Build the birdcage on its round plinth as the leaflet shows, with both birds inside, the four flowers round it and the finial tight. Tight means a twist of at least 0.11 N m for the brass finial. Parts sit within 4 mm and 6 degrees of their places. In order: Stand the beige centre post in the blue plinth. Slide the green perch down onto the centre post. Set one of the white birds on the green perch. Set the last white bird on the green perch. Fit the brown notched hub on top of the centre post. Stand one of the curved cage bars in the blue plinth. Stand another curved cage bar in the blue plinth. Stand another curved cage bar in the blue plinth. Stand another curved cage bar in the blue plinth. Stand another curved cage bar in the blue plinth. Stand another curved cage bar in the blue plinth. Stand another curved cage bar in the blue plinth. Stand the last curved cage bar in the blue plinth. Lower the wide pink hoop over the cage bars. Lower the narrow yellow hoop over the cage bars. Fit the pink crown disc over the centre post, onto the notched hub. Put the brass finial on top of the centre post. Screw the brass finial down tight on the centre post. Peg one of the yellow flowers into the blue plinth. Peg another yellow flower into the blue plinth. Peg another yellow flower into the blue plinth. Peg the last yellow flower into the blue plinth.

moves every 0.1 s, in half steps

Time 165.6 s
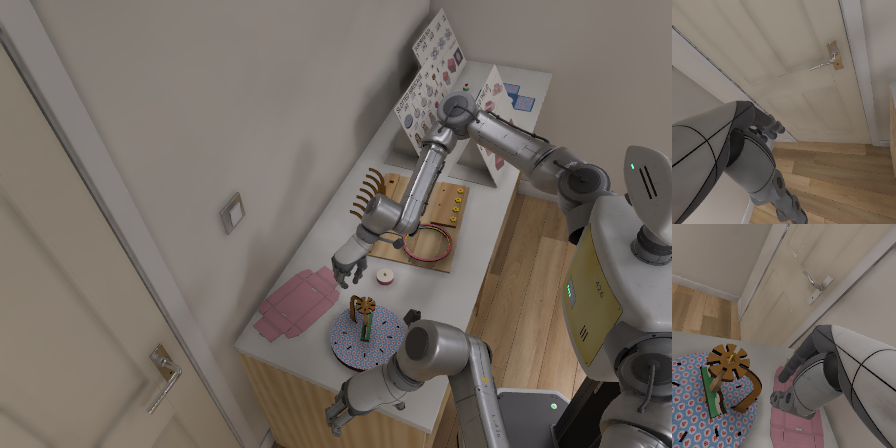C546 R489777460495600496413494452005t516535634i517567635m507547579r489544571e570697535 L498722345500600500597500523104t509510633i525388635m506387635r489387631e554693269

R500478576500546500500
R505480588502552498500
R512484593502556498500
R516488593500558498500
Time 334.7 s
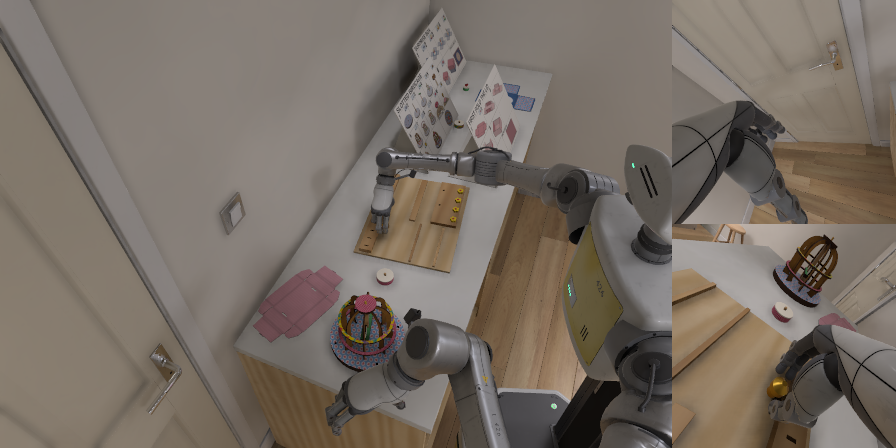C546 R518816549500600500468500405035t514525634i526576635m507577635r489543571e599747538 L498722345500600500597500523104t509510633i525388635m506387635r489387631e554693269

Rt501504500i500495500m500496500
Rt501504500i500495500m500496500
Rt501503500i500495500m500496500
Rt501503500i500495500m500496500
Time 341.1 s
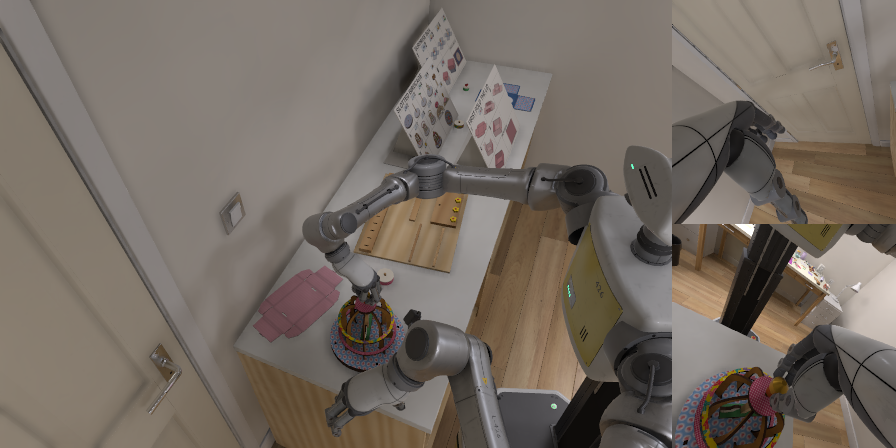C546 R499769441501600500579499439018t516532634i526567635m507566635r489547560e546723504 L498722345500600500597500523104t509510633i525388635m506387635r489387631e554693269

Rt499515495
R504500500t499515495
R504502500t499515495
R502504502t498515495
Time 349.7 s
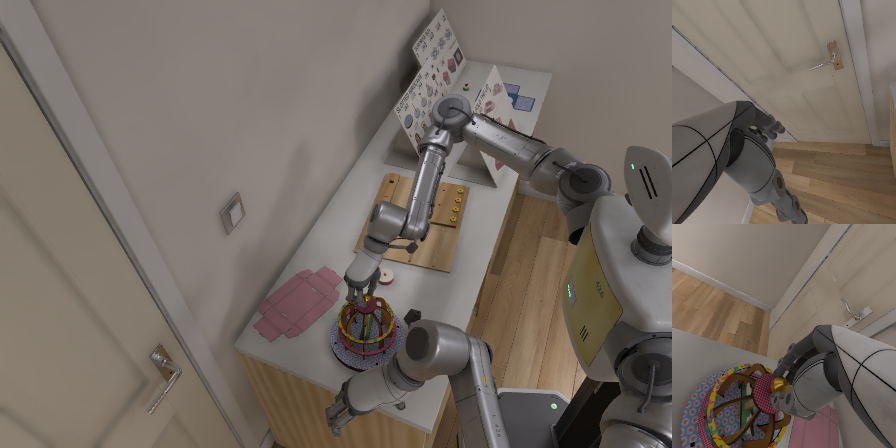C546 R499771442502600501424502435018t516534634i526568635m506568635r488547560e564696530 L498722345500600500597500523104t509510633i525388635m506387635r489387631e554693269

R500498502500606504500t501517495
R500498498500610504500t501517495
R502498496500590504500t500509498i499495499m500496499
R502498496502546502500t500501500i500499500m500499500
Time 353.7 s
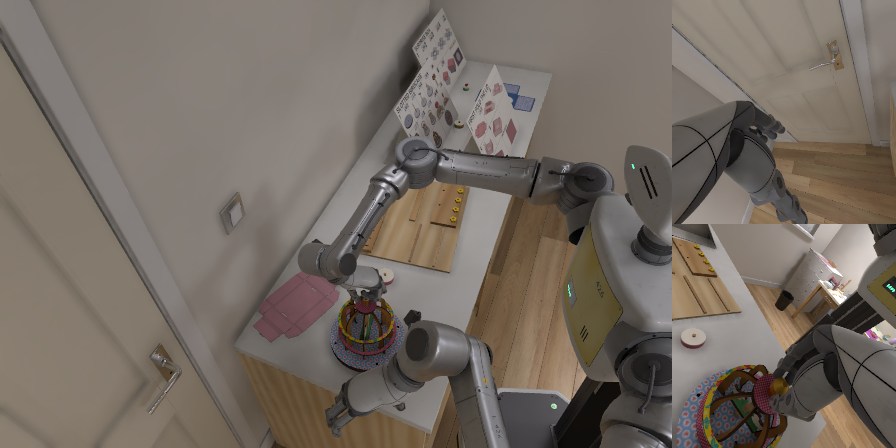C546 R499771442500600500599500517021t515531635i526567636m506568636r489544571e535697489 L498722345500600500597500523104t509510633i525388635m506387635r489387631e554692269

Rt501511497i499497498m500498498r500500498
Rt502519495i499496498m500496498r500500497
R504498502500520500500t502519495i499492498m500493498r500500497
R504498502500564500500t501517495m500492497r500500497e508500525
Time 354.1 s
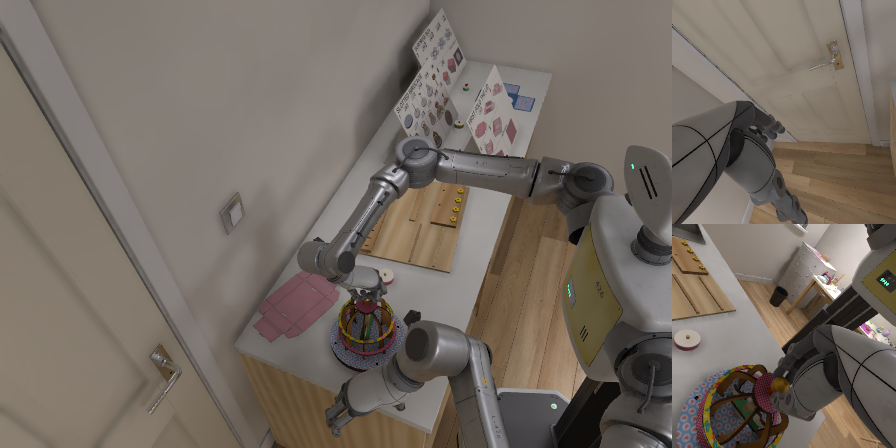C546 R499771441500600500599500511018t516534634i526568636m507569635r489544568e536698490 L498723345500600500597500523104t509510633i525388635m506387635r489387631e554692269

R502498504498598502500t501516495i498490497r500500497
R502498504498608502500t501516495r500500497e532496570 Le496502504
R502498504498610500500t501516495i498491497r500500497
R502498504498610500500t501516495r500501497e545484579
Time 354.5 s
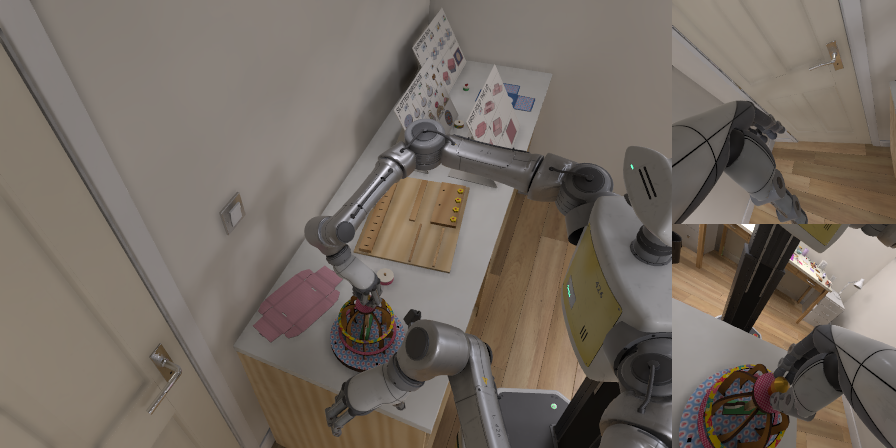C546 R499772442500600501571501430018t516534634i526568635m507568635r489544564e542696504 L498722345500600500597500523104t509510633i525388635m506387635r489387631e554692269

R504498502498610500500t501517495r500501497
R504498502498610502500t501517495e556466574
R504498502496602502500t501517495r500501498e551452556
R502498502496588502500t501517495
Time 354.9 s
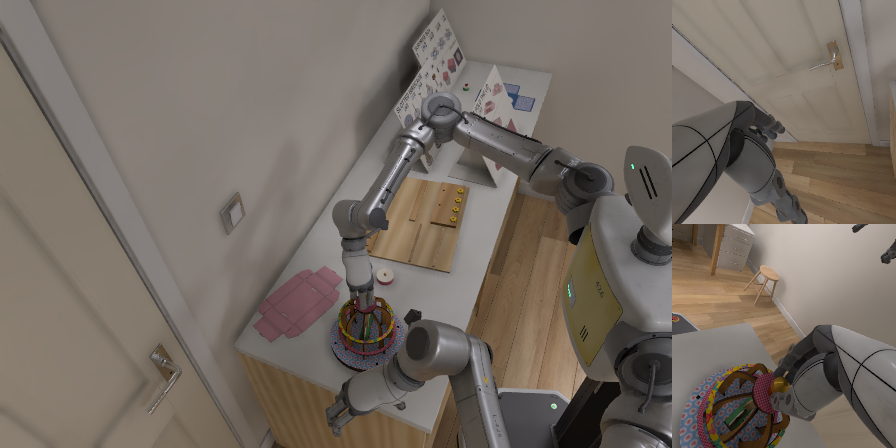C546 R499772442500600501500501400018t516533634i526568635m507568635r489545561e554687519 L498722345500600500597500523104t509510633i525388635m506387635r489387631e554692269

R502498502498576502500t501517495r500501499
R502498500498568502500t501517495r500501499
R502498500498556502500t501517495
R508498497498544502500t501517495e511490509
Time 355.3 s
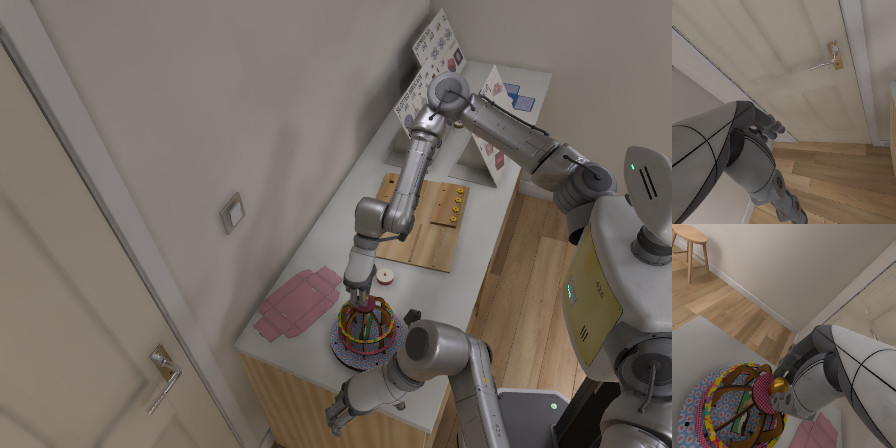C546 R498771442501600501455501411018t516533634i526567635m507568635r489546560e557672519 L498722345500600500597500523104t509510633i525388635m506387635r489387631e554692269

R510498497498540502500t501517495e519554539
R506498502498542502500t501517495e524580548
R502500504500552502500t501517495
R502500500500576502500t501517495
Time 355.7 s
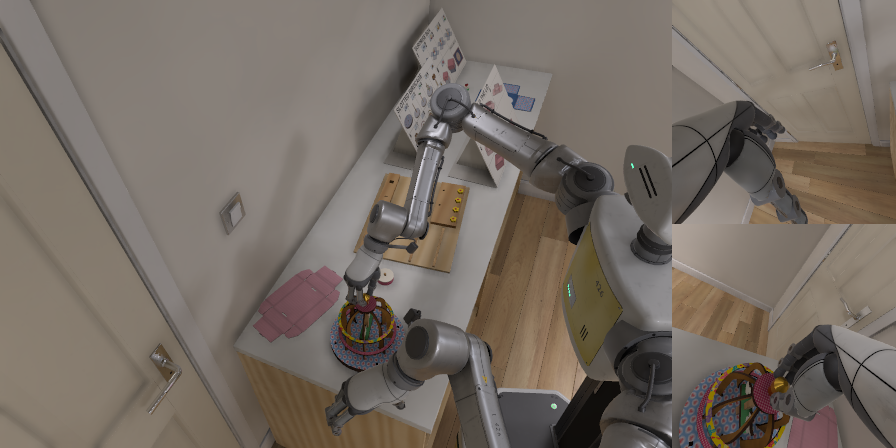C546 R499772442501600501425501434018t516533634i526567635m507568635r489546560e562686528 L498722345500600500597500523104t509510633i525388635m506387635r489387631e554692269

R502498498500596502500t501517495
R502498498500606502500t501517495e468558477
R502498498500594502500t501517495
R502496498502554502500t501517495
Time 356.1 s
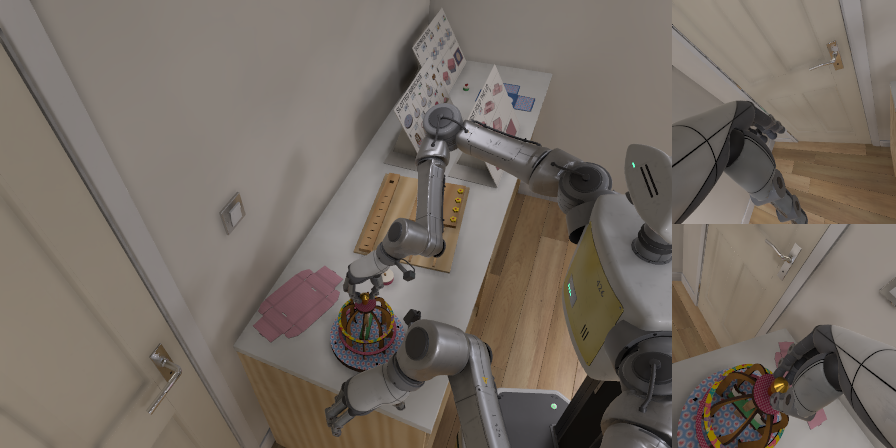C546 R499771442501600499400500499018t516533634i526567635m507568635r489546560e558699525 L498723345500600500597500523104t509510633i525388635m506387635r489387631e554692269

R504498498502516502500t501517495
Rt501517495
Rt501517495
Rt501517495
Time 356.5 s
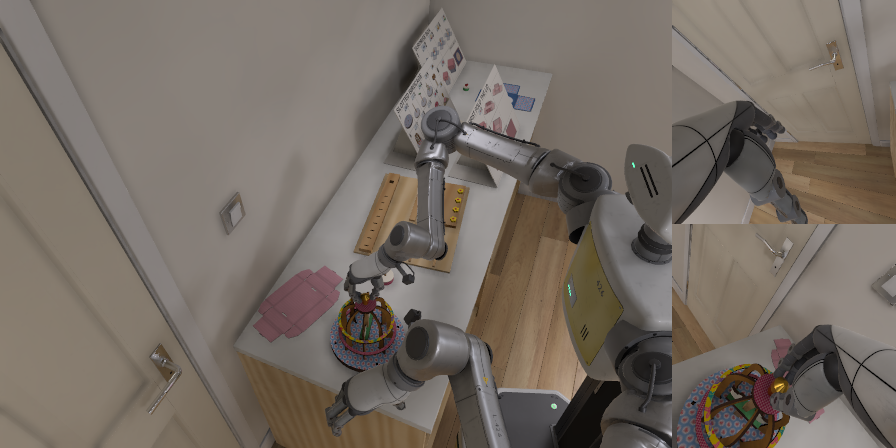C546 R499771442500600500400500501018t516533634i526567635m507568635r489546560e556700523 L498722345500600500597500523104t509510633i525388635m506387635r489387631e554692269

Rt501517495
Rt500509498i499496499m500496499
R502500500t500499500i500499500m500499500
R504500500500476500500i500501500m500501500
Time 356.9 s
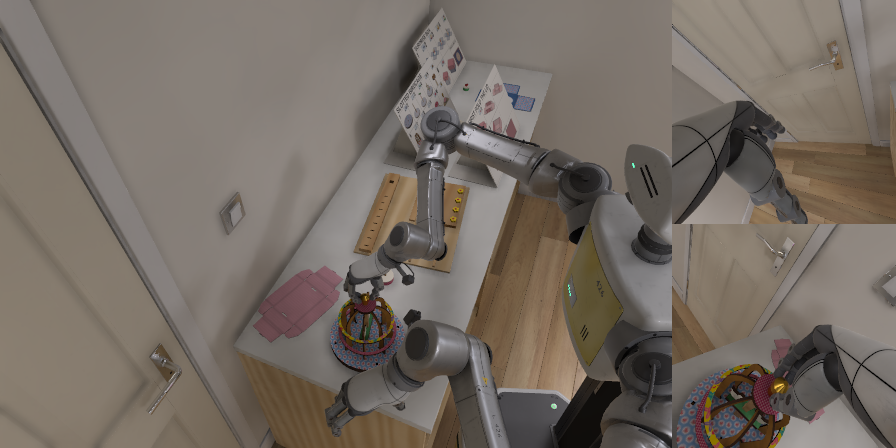C546 R499772442500600500400500501020t516532634i526568636m507569635r489546560e556700523 L498722345500600500597500523104t509510633i525388635m506387635r489387631e554692269

R504500500500432500500e530474528
R504500502500402498500t500500499i500501500m500502500
R504498502500390498500t500499500i500501500
R502496502498404500500t499495500i500505500m500505500r500500501
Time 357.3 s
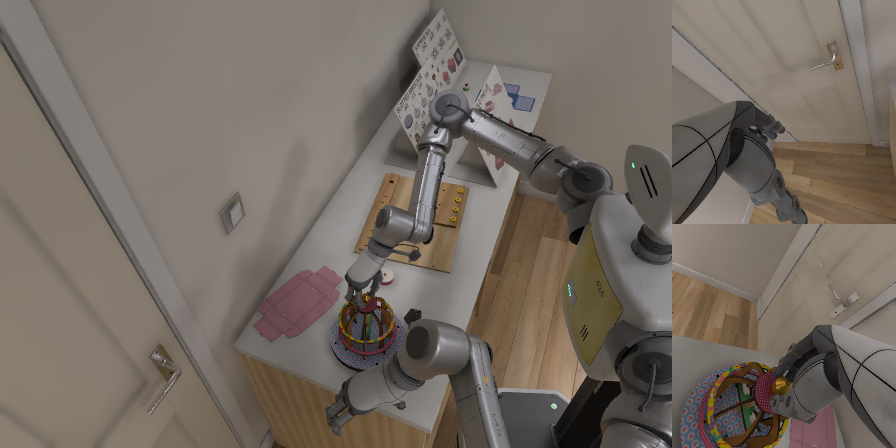C546 R499772442501600502426502433023t515531634i526570636m507571635r489546560e562691528 L498722345500600500597500523104t509510633i525388635m506387635r489387631e554692269

R500494500496432500500r500498505e488424475
R500496500496450500500t500497500m500503500r500499506
R500496500498458500500r500499506
R500496502500460500500r500499506e475456460
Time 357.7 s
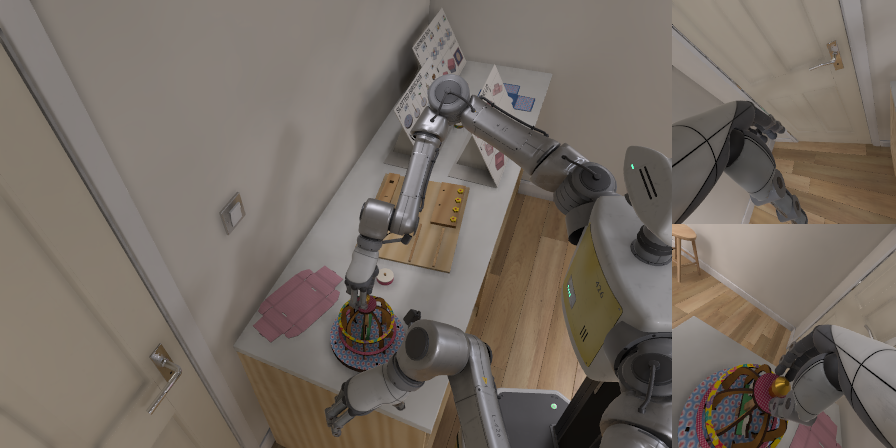C546 R499772442500600500456500410031t515527634i526574636m507575635r489545567e559675522 L498722345500600500597500523104t509510633i525388635m506387635r489387631e554692269

R500496500502452500500e486530495
R504496498502436500500r500499503
R506498502500426498500
R504498500500416496500r500500501
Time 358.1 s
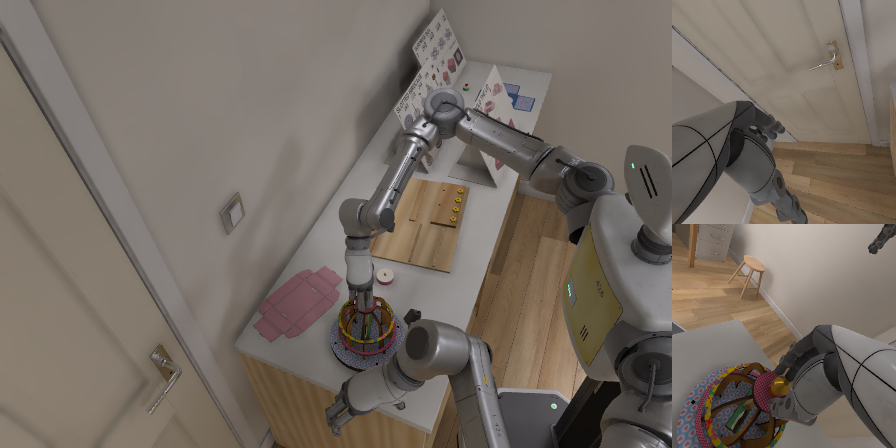C546 R499772442499600501497501400031t515527634i526574636m507575635r489544571e556685521 L498722345500600500597500523104t509510633i525388635m506387635r489387631e554692269

R504498498500402498500
R504498498500392498500e440548427
R502498498502390498500
R502498498502390498500e438528405
